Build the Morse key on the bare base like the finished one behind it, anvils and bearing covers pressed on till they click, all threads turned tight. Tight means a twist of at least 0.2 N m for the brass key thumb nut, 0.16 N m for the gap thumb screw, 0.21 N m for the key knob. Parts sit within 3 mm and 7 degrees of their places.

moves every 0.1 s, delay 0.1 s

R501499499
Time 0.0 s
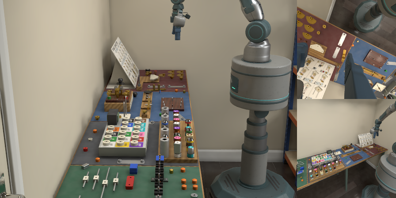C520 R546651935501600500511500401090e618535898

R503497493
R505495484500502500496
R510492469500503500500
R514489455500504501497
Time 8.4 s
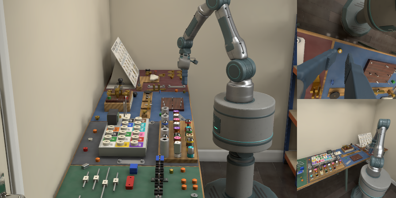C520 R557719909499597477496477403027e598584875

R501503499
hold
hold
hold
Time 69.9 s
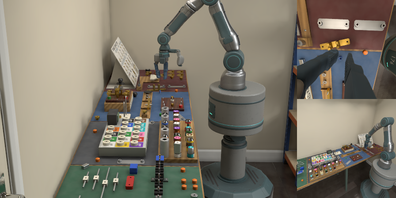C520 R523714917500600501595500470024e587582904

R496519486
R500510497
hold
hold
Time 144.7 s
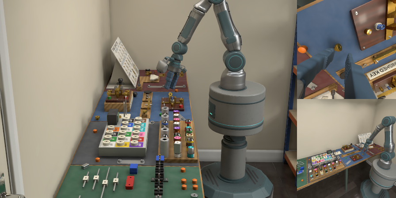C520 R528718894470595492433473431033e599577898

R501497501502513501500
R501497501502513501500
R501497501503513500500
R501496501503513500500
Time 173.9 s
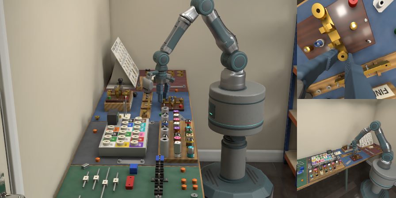C520 R517726853500600501428500431024e577589876

hold
R501499500
hold
R501498500500501500510
R501498500500501500507
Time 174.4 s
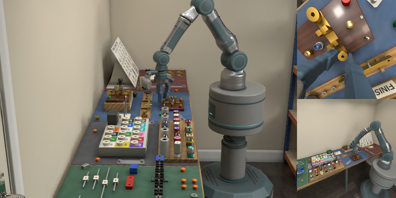C520 R517726853500600501421500438023e577589876

hold
R501499500
R501499500500497500500
R500499498500485500500
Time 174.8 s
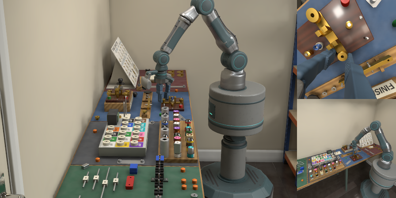C520 R517725853500600501421501439030e577589876

R501499496500471500500
R503499495500456500500
R505499496500447500500
R505498497500451500500
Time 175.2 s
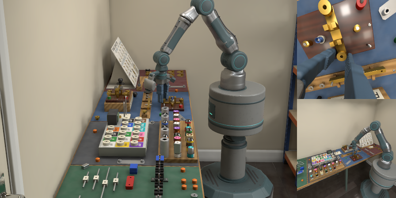C520 R518726851500600501460501409030e577589875

R505499498500462500495
R503499499500478500500
hold
hold
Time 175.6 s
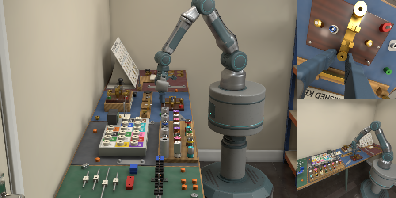C520 R519726850500600501505501400026e578589875

R501499500499500500474
hold
R501498500
hold
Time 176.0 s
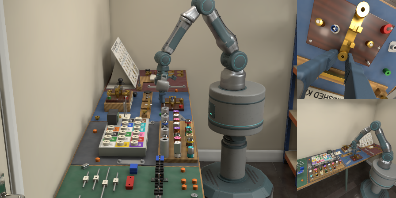C520 R519726850500600500506500400024e578589875

R501498500501501500500
R500498500501504500500
R500498500500508500500
R499498501500515500500
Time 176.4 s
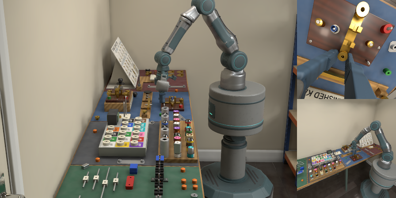C520 R519726850500600501503501400024e578589875

R499498502500522500500
R498498502500527500500
R499499502500528500500
R499499502500525501500
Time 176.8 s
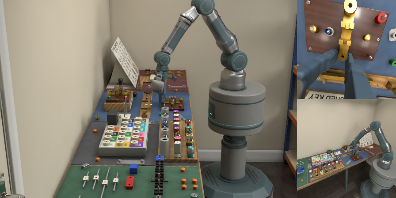C520 R518726851500600501472501404024e577590875

R499499502500521501500
R499499502500519500500
R500499502500516500500
R500499501500510500500
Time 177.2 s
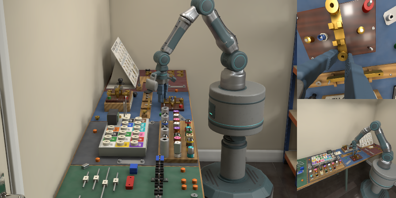C520 R518726852500600501446501416024e577590875

hold
hold
R500498501500509500500
R500498502500516500500
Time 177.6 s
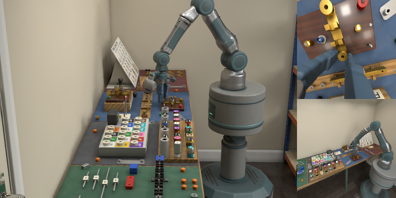C520 R518726852500600501441501419024e577590876

R500498501499512501500
R501498501500505501500
R501499500
hold
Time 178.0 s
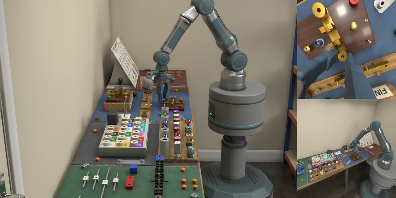C520 R517726852500600501431500428024e577589876

R501499500500500500510
R501499500500500499507
hold
R501499500500500500500
R501498500500498501500
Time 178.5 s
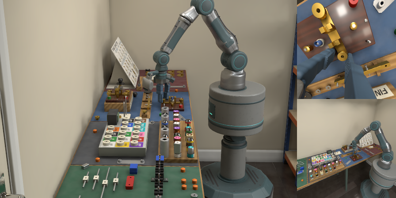C520 R517726852500600501430501428031e577590876

R501498498500488500500
R501499497500476500500
R503499496500462500500
R505499497500454500500
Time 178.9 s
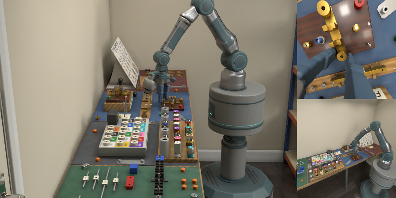C520 R517726851500600501450500414031e577589875

R505499498500457500500
R504499498500467500495
R503498494500482500500
R504498490500494500500
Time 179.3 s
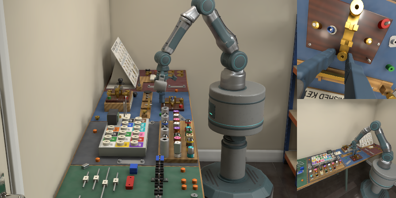C520 R519726850499600501500501400031e578589875

R510498492
R517499497
R515499506
R505499513
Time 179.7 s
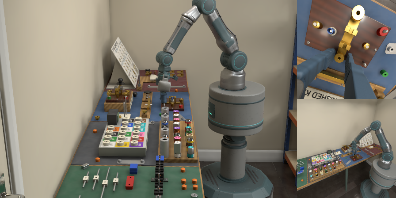C520 R523725849499600501506501400030e580588875

R489499510
R478499505
R481499496
R493499488
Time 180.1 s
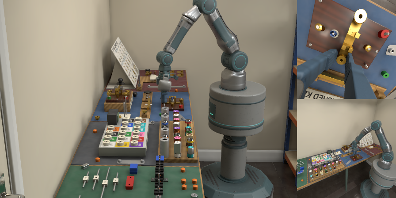C520 R521725850500600500506500400026e578589875

R512499489
R522499495
R520499506
R509499513
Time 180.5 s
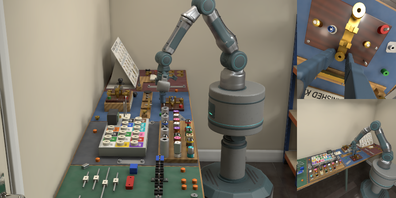C520 R522726849499600501506501400030e580588875

R490499511
R478499505
R480499496
R492499488
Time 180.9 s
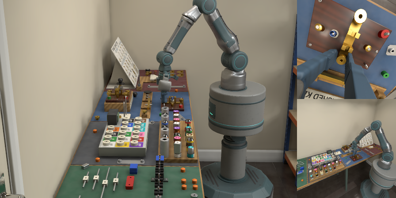C520 R521725850500600500506500400026e578589875

R513499489
R523499496
R520499506
R507499513
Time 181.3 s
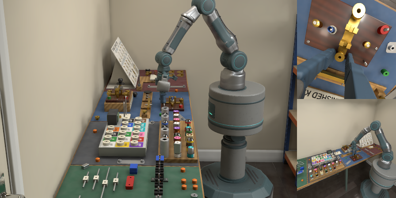C520 R522726849500600501505501400030e579588874

R490499510
R479499505
R480499496
R491499488
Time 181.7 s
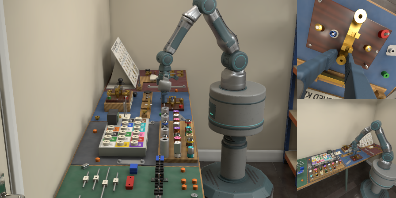C520 R519725850500600500506500400026e577590875

R512499489
R522498495
R513498502
R494498505499501500470
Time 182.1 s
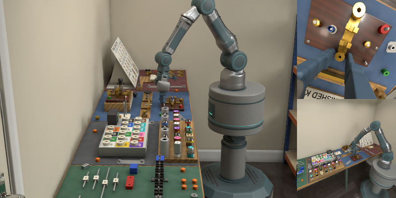C520 R522726849499600501505501400030e579588874

R488499504
hold
hold
hold
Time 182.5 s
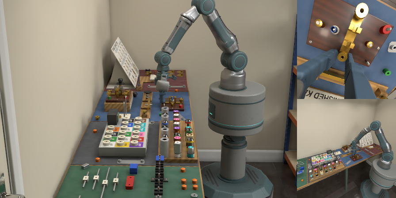C520 R519726850500600500505500400024e578589875

R499499499500502501500
R498499500500507501500
R498499501500515501500
R497499501500522500500
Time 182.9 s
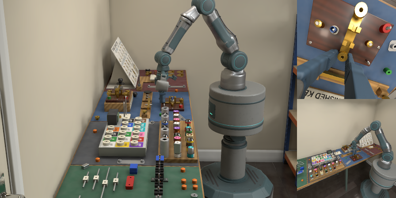C520 R519726850500600500501500400024e578589875

R498499502500526500500
R499499502500527501500
R500499502500525501500
R500498502500522500500
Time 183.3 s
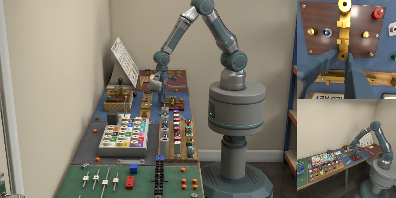C520 R518726851500600501464501407024e577590875

R500498502500519500500
R500498502500515501500
R500499501500510501500
hold
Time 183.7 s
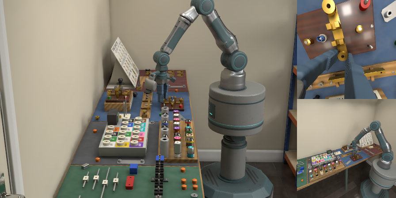C520 R517726852500600501443501418024e577589876

R501499500
hold
R501499500499500500500
R501499499499498500500
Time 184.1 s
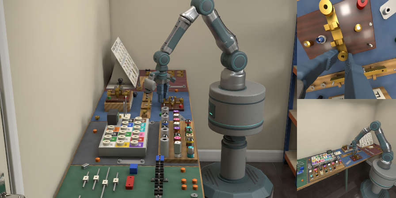C520 R517726852500600501441501419024e577589876

R501499499500495500510
R501499499500495500507
hold
hold
